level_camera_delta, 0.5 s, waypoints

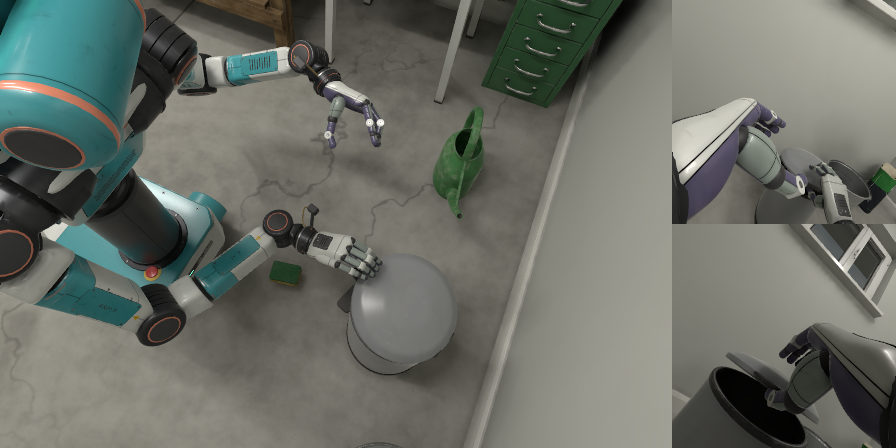R 72 884 304, 76 54 -36, 49 -84 -24, 50, tips 15 14 122, 21 79 123, 4 79 122, -12 80 120, -28 81 107. L 37 710 519, 0 40 -92, -97 23 10, 77, tips 15 -2 122, 21 -93 122, 4 -94 123, -12 -94 120, -27 -93 103. Camera 1307, 0 91 42, 100 0 0

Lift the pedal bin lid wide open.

R537387464499500498496t501504499i500501500r500500500l500500500 L481569464538518489501t500501500i500500500m500500500r500500500l500500500
